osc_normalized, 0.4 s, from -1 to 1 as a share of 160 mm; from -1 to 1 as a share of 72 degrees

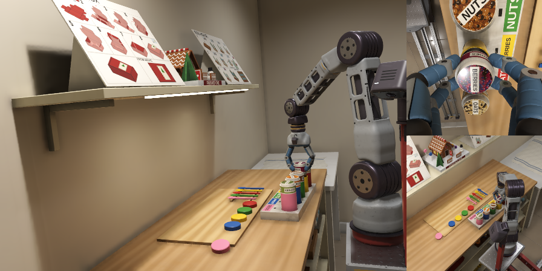R 579 -253 134, 0 0 -100, 100 -6 0, 37, tips 18 -26 146, 18 27 146, -18 28 146, -18 -27 146. Base. Camera 376 1289 467, 37 -92 -11, -93 -37 -9

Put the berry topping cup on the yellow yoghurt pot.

[0.002, 0.001, -0.104, 0.000, 0.000, 0.000, 0.65, 0.000, 0.000, 0.000, 0.000, 0.000, 0.000, 0.000, 0.000, 0.000, 0.000, 0.000, 0.000, 0.000, 0.000, 0.000]
